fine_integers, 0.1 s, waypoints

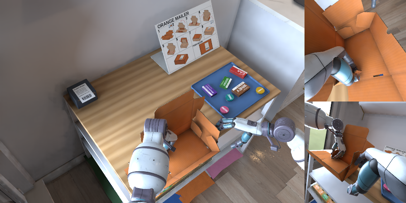R 579 -184 890, 30 43 -85, 85 28 44, 84, tips 21 6 153, 29 110 155, 6 110 154. L 716 73 821, -6 30 -95, -22 92 31, 0, tips 23 -41 153, 30 -59 153, 6 -59 151. Base. Camera 275 486 1996, 48 -37 -79, -60 -80 1
57923,-18418,88960,16719,25100,8493,8356,2142,613,15332,2947,11007,15485,594,11011,15438,71645,7304,82147,3613,-30562,-4886,0,2281,-4058,15311,2957,-5949,15314,585,-5888,15127,0,0,0

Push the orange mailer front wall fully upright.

57810,-13538,88670,18562,22551,9310,8372,2146,618,15329,3009,11088,15434,594,10976,15441,71477,7690,80443,3528,-30462,-5163,17,2397,-6646,14449,2874,-4732,14766,605,-5779,15074,3,19,0
